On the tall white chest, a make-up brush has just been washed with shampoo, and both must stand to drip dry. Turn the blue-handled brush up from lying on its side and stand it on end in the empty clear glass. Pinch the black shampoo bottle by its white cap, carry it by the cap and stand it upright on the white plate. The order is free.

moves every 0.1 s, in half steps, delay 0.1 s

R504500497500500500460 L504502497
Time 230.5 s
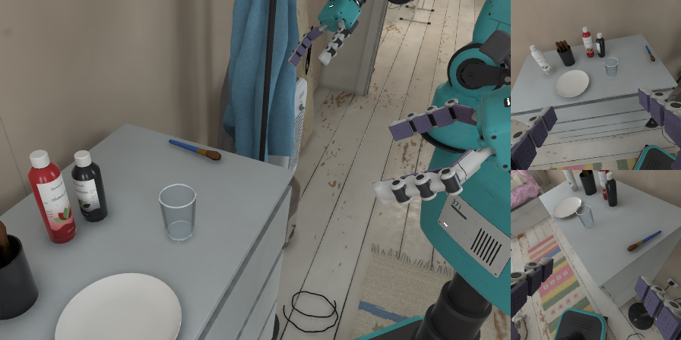C537 R534593478447564445461540583116e631496454 L540570352426558533538496592116e671497386

R501502496504496501460
R499506494511490502460
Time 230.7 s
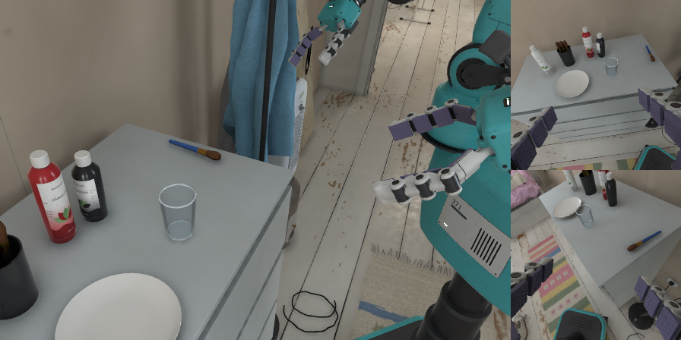C537 R534593477447564445461539583107e631496454 L540570352426558533538496592116e671497386

R492514491519482505460
R488520488528474507461 L504500499
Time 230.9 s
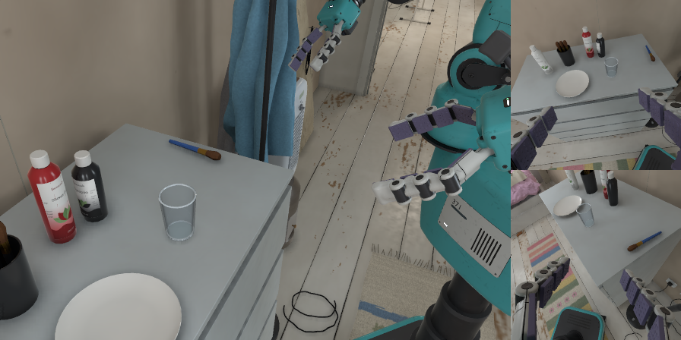C537 R533594477449566445458536583076e631496454 L540570352426558533538496593116e671497386

R483524487534468510500
R481524485537464512500
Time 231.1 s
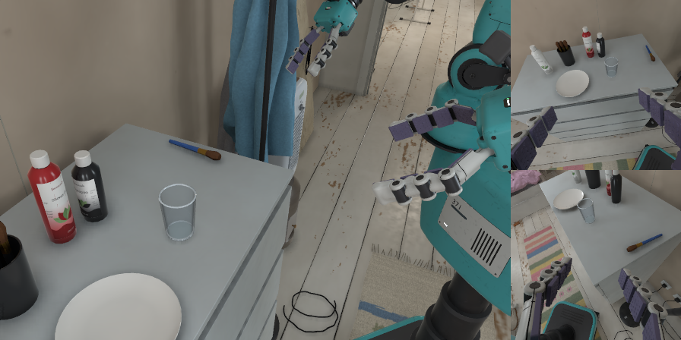C537 R532596476451569447451528582056e630495455 L540570352426558533538496593116e671497386

R481524485539462511500
R481524485539462511500
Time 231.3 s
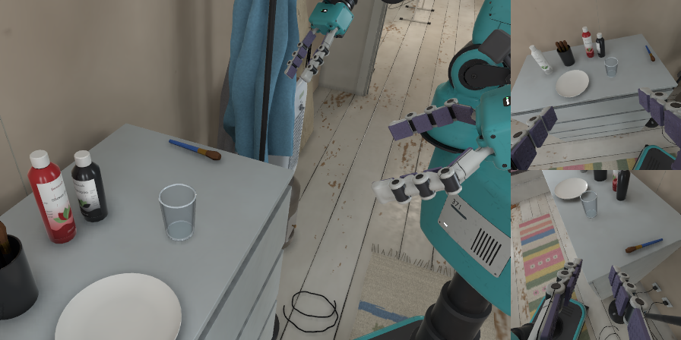C537 R530598475454573449442518579044e630495456 L540570352426558533538496593116e671497386

R481526485539462511500
R479526485539462511500
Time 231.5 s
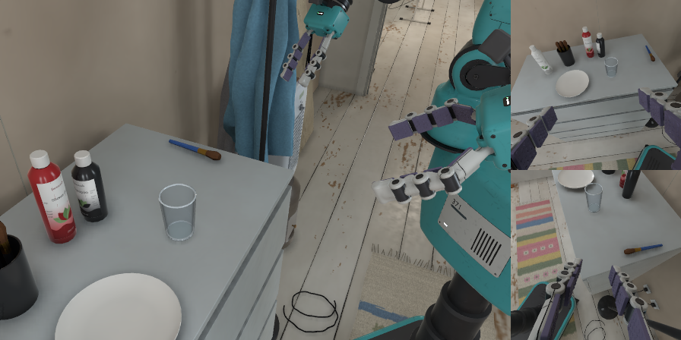C537 R528600474457577453434509574044e629495457 L540570352426558533538496593116e671497386

R479526487538462509500
R479524487538462509500
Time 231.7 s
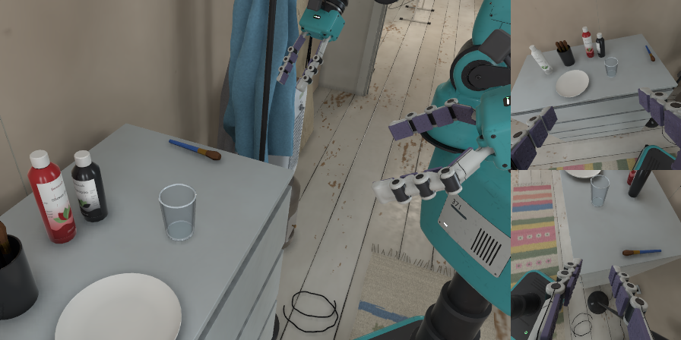C537 R526602473459580456426500567044e628495457 L540570352426558533538496593116e671497386

R478524488538462509500
R478524488539462511500
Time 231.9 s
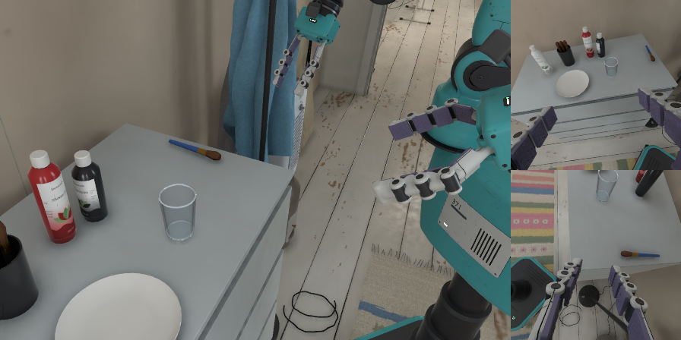C537 R524604472462584462418489557044e628495458 L540570352426558533538496593116e671497386

R476524490539462511500
R474524490538462509500
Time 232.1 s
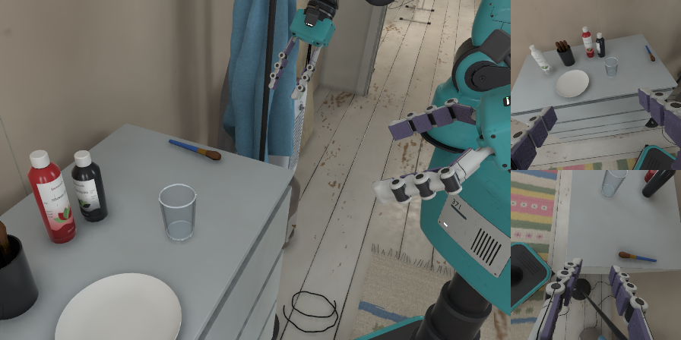C537 R522605471463586465415483549044e627495459 L540570352426558533538496593116e671497386

R472522493538462509500
R470522493538462507500
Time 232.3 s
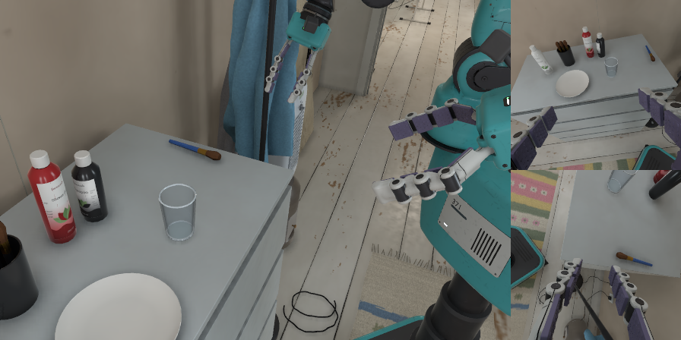C537 R520607471464589471411477539044e625495459 L540570352426558533538496593116e671497386

R468522493538462507500
R468522493538460507500
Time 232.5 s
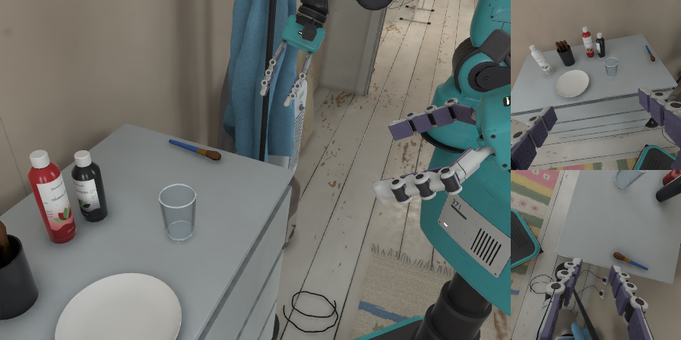C537 R517609470465591476408472527044e623495460 L540570352426558533538496593116e671497386

R466522494538460507500
R466522494538460507500
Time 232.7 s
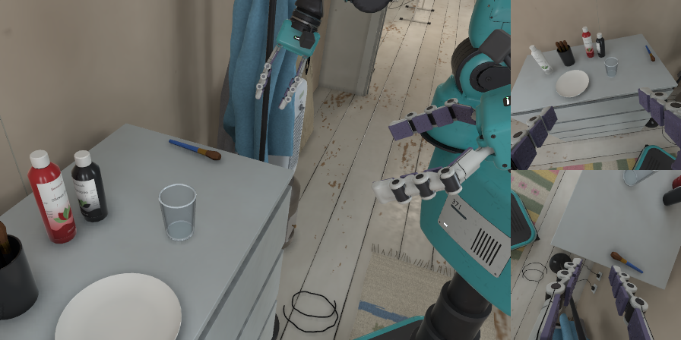C537 R515611470466592482406468514044e620495461 L540570352426558533538496593116e671497386

R464522494538460507500
R463522496538460507500
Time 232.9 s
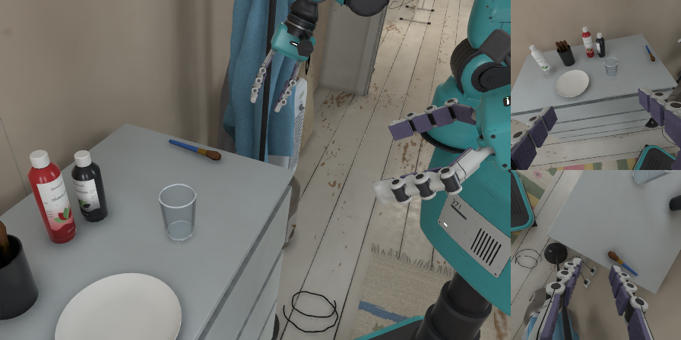C537 R512613470466593487406466500044e617495461 L540570352426558533538496593116e671497386

R463522496538460506500
R463522496538462506500
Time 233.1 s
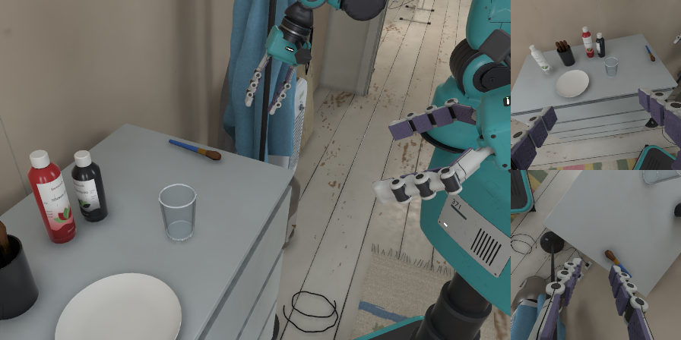C537 R509614470465593493407465487044e614496461 L540570352426558533538496593116e671497386

R463522496538462506500
R460522495538460506500
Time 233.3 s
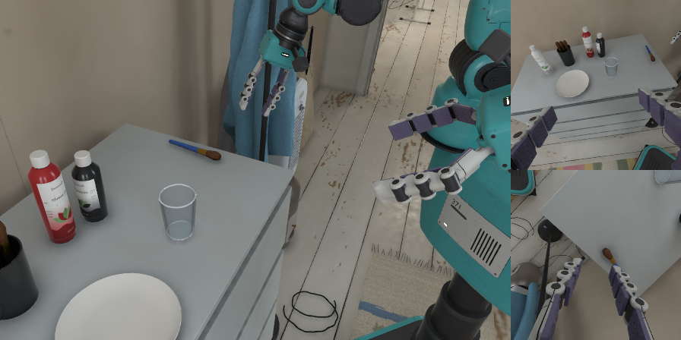C537 R506616469465593499410465474044e611496461 L540570352426558533538496593116e671497386

R461522497538460506500
R460522495540460505500
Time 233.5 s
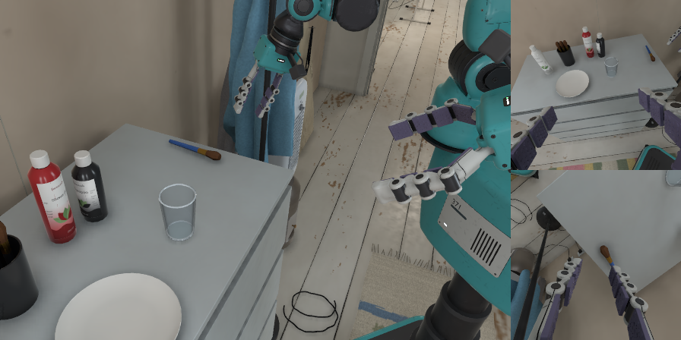C537 R502618469463593504414467461044e607497461 L540570352426558533538496593116e671497386

R461524497540460505500
R461524497539462503500
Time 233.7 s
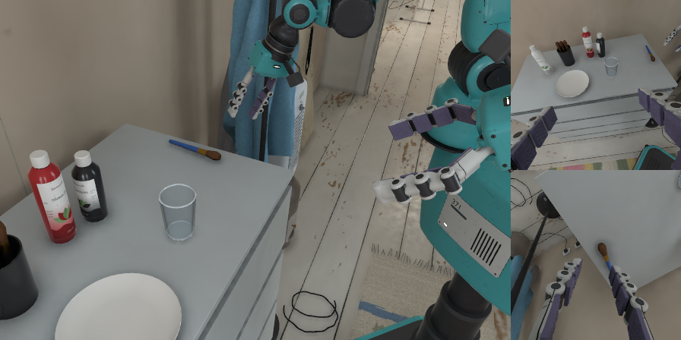C537 R499620469461592510419471449044e603498460 L540570352426558533538496593116e671497386

R459526495537462504500
R459526495537462504500
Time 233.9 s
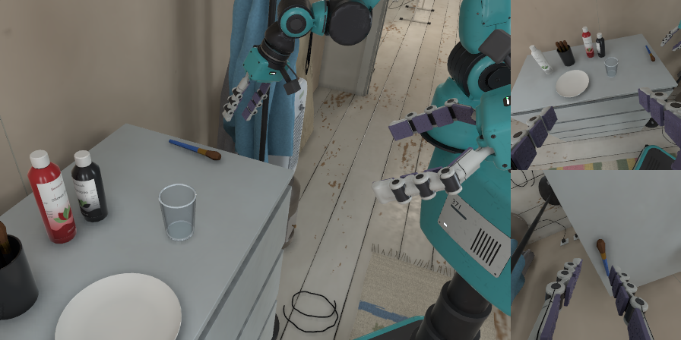C537 R496622469459590515425476439044e599499459 L540570352426558533538496593116e672497386

R459528495537460504500
R459528497539460503500
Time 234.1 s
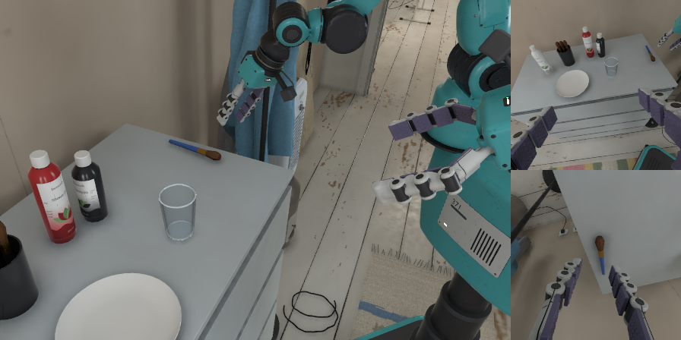C537 R492624469456588519432482429044e595501458 L540570352426558533538496593116e672497386

R461530499537462504500
R461534499535466504500
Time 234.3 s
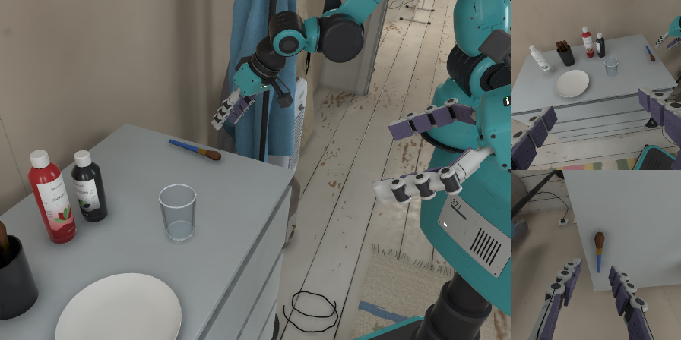C537 R489626469453585523440489421044e590502457 L540570352426558533538496593116e672497386

R465538500529472503500
R470542503521480502500
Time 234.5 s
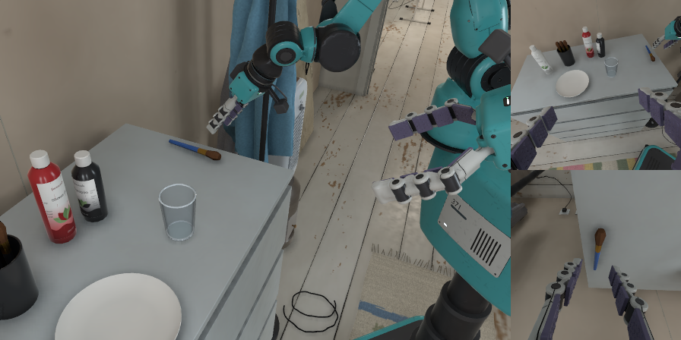C537 R486629469451583526447495415044e585505456 L540570352426558533538496593116e672497386

R480534503513488502500
R491522504
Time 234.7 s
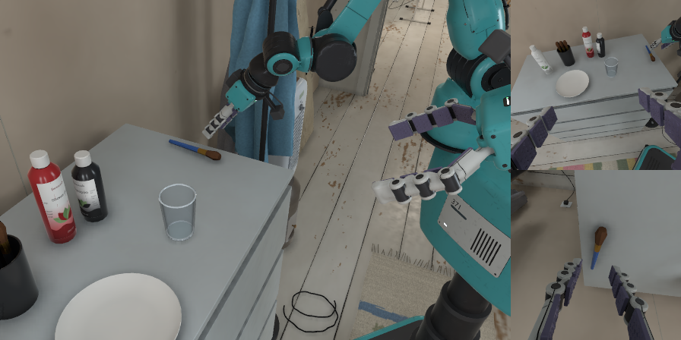C537 R483632469449581528451499413044e581507456 L540570352426558533538496593116e672497386

R498510500
hold
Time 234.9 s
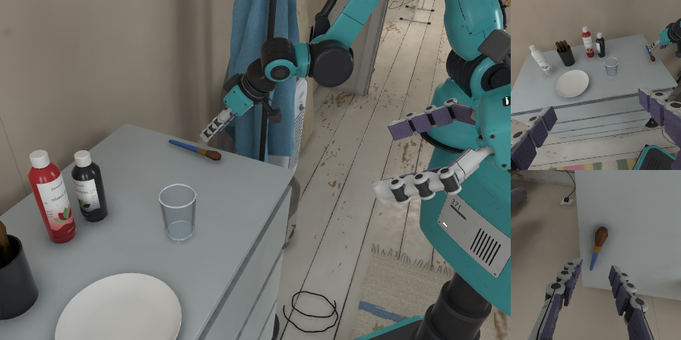C537 R483633469449581528452500413044e579508456 L540570352426558533538496593116e672497386

hold
hold
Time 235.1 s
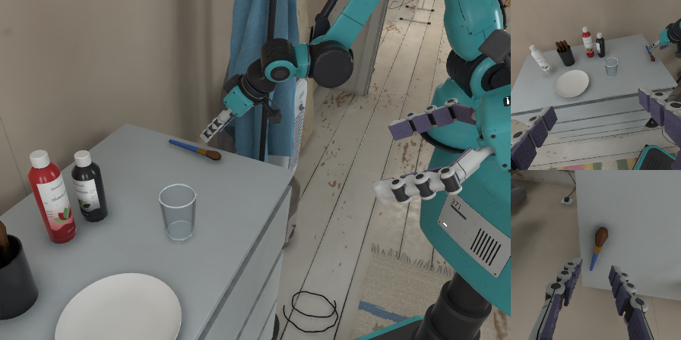C537 R483633469449581528452500412044e579508456 L540570352426558533538496593116e672497386

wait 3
R506500497
hold
hold
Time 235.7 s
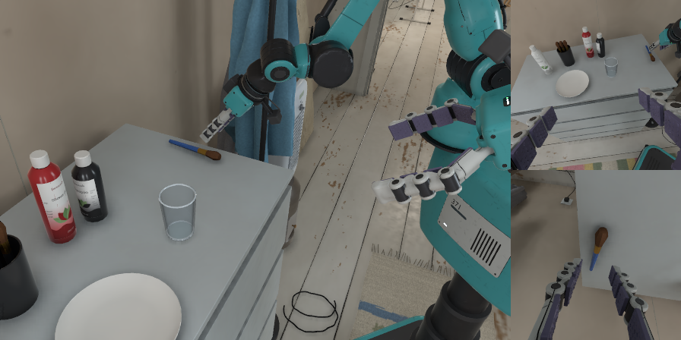C537 R483633469449581528452500413044e579508456 L540570352426558533538496593116e672497386

hold
R502502500
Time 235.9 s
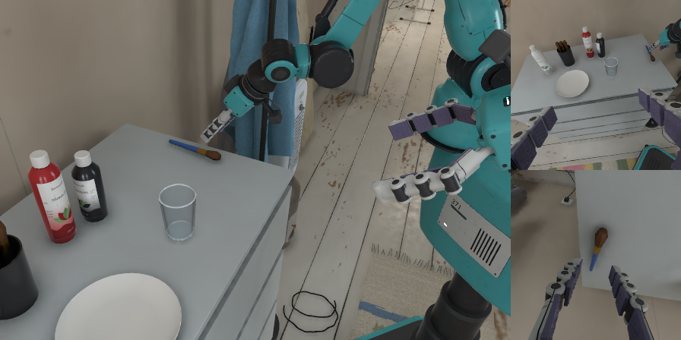C537 R483633469449581528452500413044e579508456 L540570352426558533538496593116e672497386

R494516503
R485534507
R474558513
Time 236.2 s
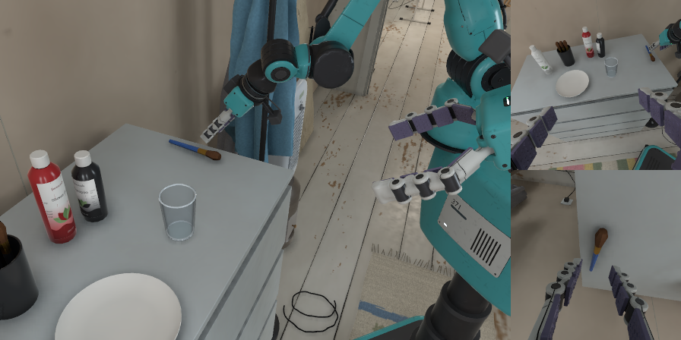C537 R483634470448581528452500412044e577509456 L540570352426558533538496593116e672497386

R468572516
R470570515
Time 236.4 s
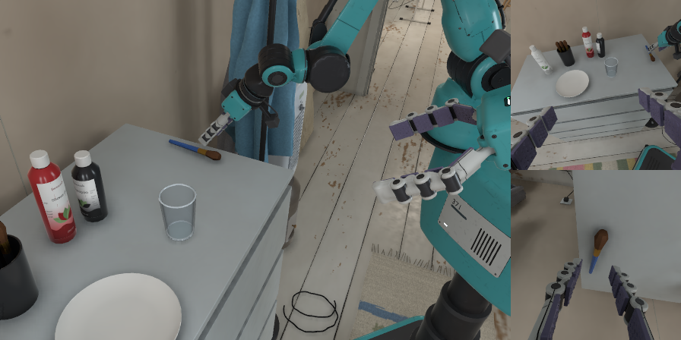C537 R481639470448581528452500412044e572513456 L540570352426558533538496593116e672497386

R478556512
R487538508
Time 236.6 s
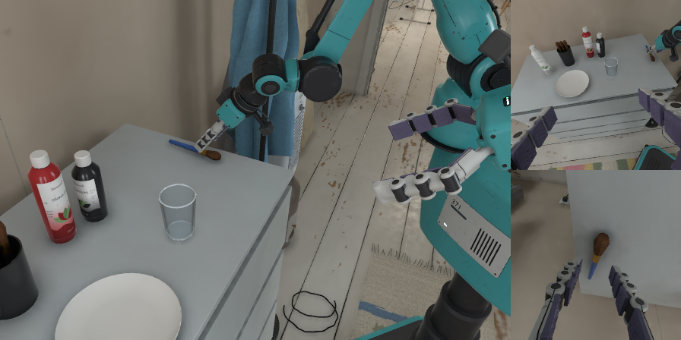C537 R478644472448581528452500413044e567517456 L540570352426558533538496593116e672497386

R495522505
hold
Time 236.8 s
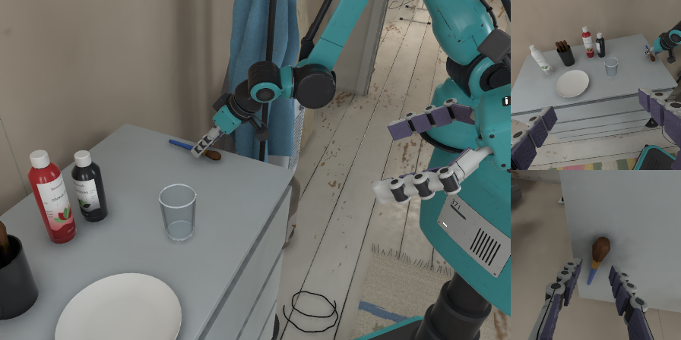C537 R477647473448581528452500412044e565519456 L540570352426558533538496593116e672497386

R500506500
hold
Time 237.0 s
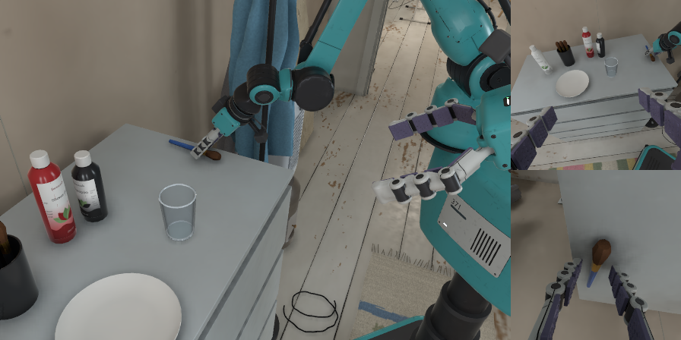C537 R476648473448581528452500412045e564519457 L540570352426558533538496593116e672497386

R502502500502500500460
R504500499502500500460
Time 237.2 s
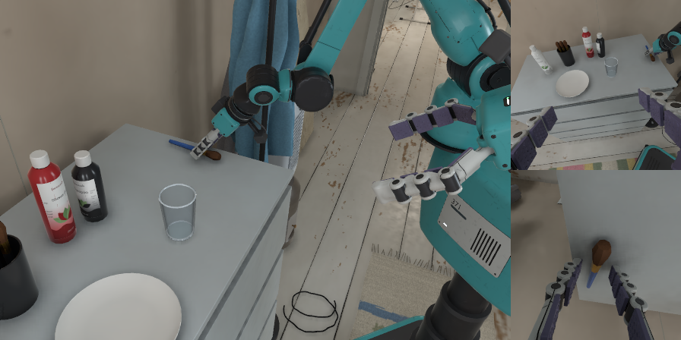C537 R476648473449581528452500412044e564519457 L540570352426558533538496593116e672497386

R504500497500500500460
R504500497500500500500
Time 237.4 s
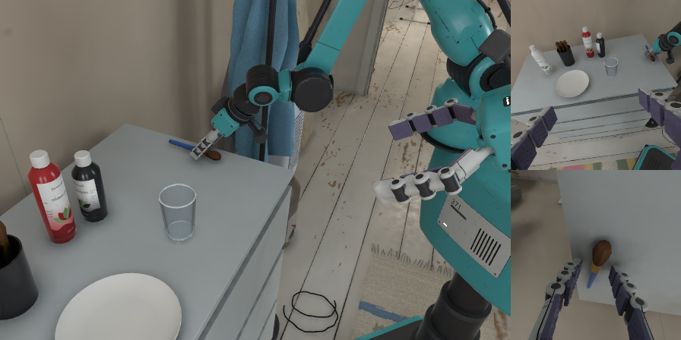C537 R476648473449581529452500412041e564519456 L540570352426558533538496593116e672497386

R502500498500500500467
hold
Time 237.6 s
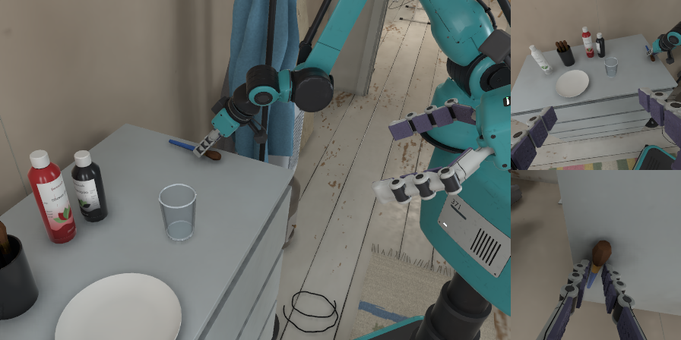C537 R476648473449581529452500412016e564519456 L540570352426558533538496593116e672497386

hold
hold
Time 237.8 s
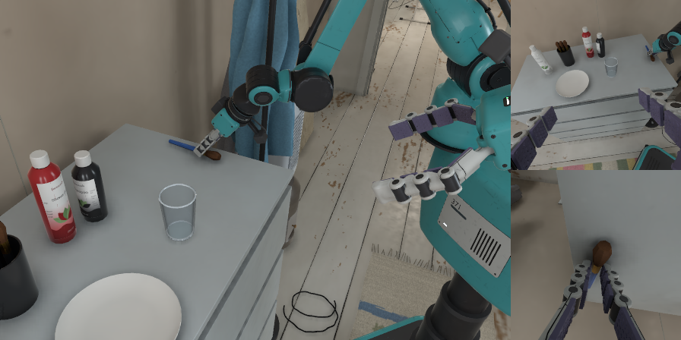C537 R476648473449581529452500412016e564519456 L540570352426558533538496593116e672497386

R503480495498500500500
R502460489493504497500
